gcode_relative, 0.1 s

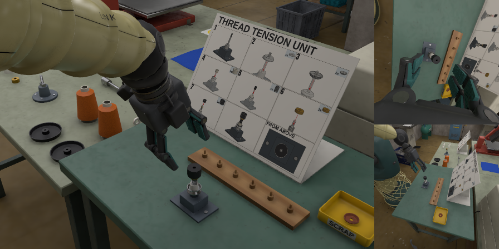R 653 -215 179, 40 2 -92, 92 -3 40, 70. Camera 250 -683 620, 56 63 -54, 75 -67 0

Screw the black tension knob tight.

G91 G1 X-5.2 Y0.3 Z5.3 A-0.2 B-3.7 C0.0 S69.8
